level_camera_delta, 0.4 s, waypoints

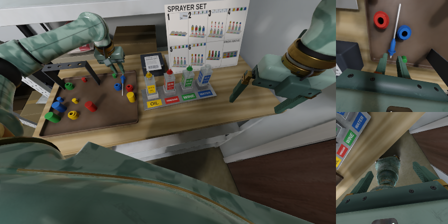R 243 256 177, 0 100 -1, 95 0 -31, 110. L -250 393 470, 0 99 13, -100 1 -8, 26. Base. Head 18 60. Camera 457, 0 87 50, 100 0 0

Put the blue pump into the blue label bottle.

R500501501501500500500 L499495522476501499500 B500500500
